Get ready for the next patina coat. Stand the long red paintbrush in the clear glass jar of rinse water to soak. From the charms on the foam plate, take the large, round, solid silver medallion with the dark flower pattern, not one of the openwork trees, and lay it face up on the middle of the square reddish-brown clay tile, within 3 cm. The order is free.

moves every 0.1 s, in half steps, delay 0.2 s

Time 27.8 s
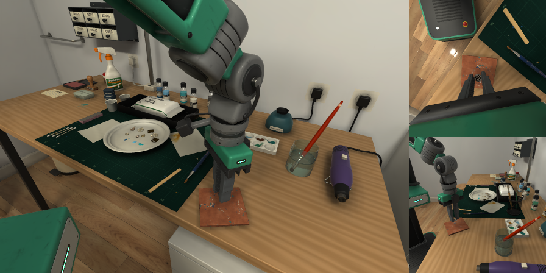C532 R512592331500600500461500592020e458469279

R506530500
R504526501
R500520500
R500516500
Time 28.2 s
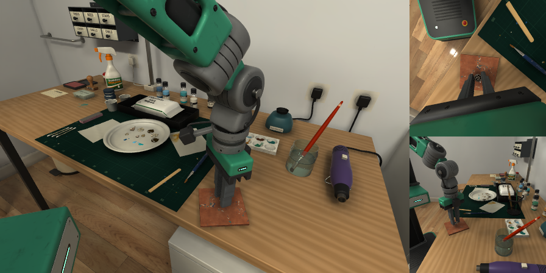C532 R513597332500600500461500592020e460471281

R500512500
R500508500
hold
hold
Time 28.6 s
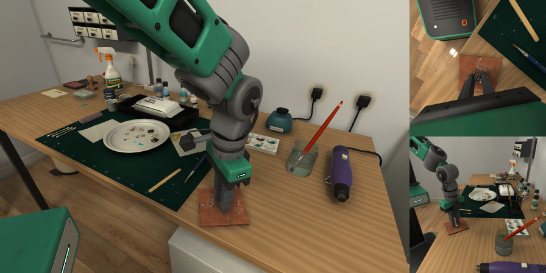C532 R512600332500600500461500592020e461472282

hold
R500500500500500500514
hold
hold
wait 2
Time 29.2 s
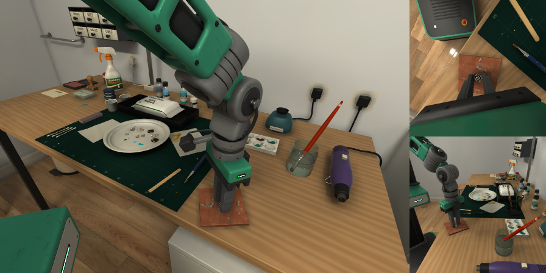C532 R512600332500600500461500592027e461473282

hold
R500490500
R500470500
R495446496
R489426490
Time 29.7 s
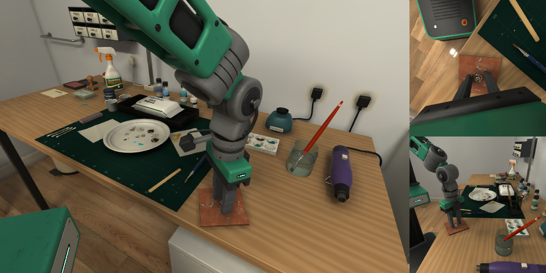C532 R512600332500600500461500592034e461472282

R483416483
R476420478
R474432478
R477450481
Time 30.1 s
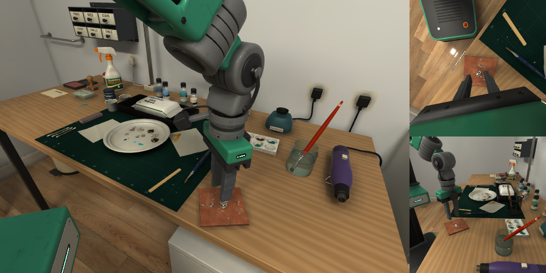C532 R510586330501600501461500592034e454466276

R487470489
R493488495
hold
R500500500
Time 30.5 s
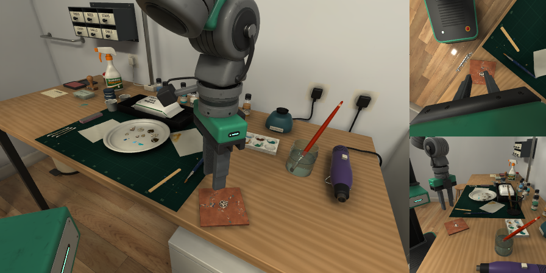C532 R506575326501600501461500592034e447461269

hold
hold
hold
hold
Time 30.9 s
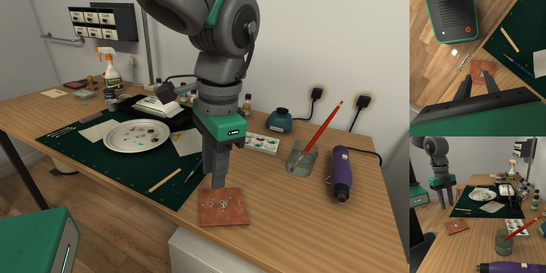C532 R506574326500600500461500592034e447461269

hold
hold
hold
hold
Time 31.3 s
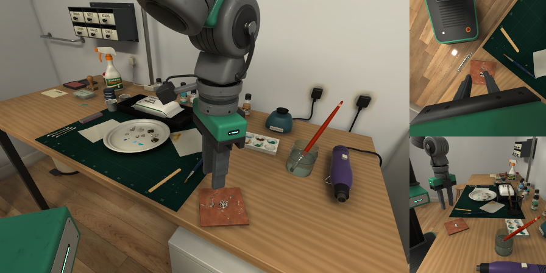C532 R506574326500600500461500592034e447461269

hold
hold
hold
hold
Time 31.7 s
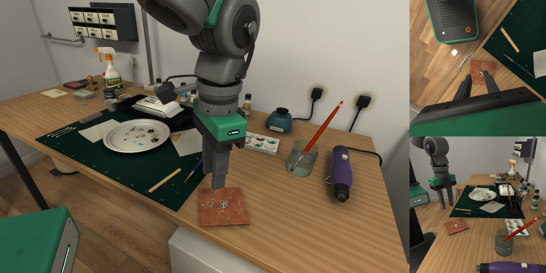C532 R506574326500600500461500592034e447461269

done
